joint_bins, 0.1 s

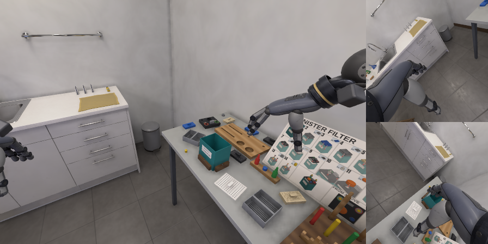R joints 44 103 -17 119 116 -73 -5, 385 -370 385, 0 0 -100, 85 52 0, 96, tips 15 -12 123, 21 106 124, 4 106 125, -13 107 122, -28 104 102. L joints 69 55 -41 112 62 -98 41, 541 283 326, 0 0 -100, -100 0 0, 96, tips 15 12 123, 21 -106 124, 4 -106 125, -13 -107 122, -28 -104 102. Torso joints 766. Base. Head -19 31. Camera 135 -29 642, 81 -28 -51, -32 -95 0

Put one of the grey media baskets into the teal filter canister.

129 128 127 128 128 128 128 255 128 128 128 128 128 128 128 128 128 128 128 128 128 128 128 128 128 128 128 128 128 128 255 128 128 128 128 128 128 128 128 128 128 128 128 128 128 128 128 154 128 128 128 128
